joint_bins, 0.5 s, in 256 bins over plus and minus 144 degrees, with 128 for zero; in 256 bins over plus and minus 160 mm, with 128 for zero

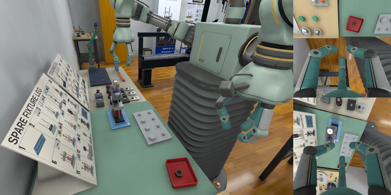R joints 113 37 -97 105 -107 111 50, 464 -164 305, 1 1 -100, -95 32 0, 44, tips 0 -30 146, 26 15 147, -26 15 146. L joints 131 73 -112 127 -111 120 -48, 338 355 290, -1 0 -100, 49 -87 0, 29, tips 0 23 146, 20 -11 146, -20 -11 146. Torso joints 359. Base. Camera 630 490 505, -35 -79 -51, -92 38 4

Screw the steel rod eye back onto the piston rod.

130 131 129 132 129 129 128 79 128 128 128 128 128 128 128 128 128 128 128 128 128 128 128 128 52 128 128 128 128 128 128 128 128 128 128 128 128 128
